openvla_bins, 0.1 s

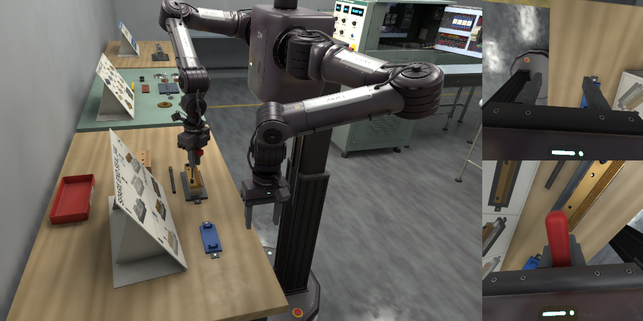R -159 8 1144, -5 86 50, 57 -39 73, 17. L 54 157 859, -4 87 49, -96 9 -25, 64. Base. Camera 725, 4 -87 -49

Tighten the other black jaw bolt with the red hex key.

128 128 128 128 128 128 1 128 128 128 128 128 128 148 128 128 128
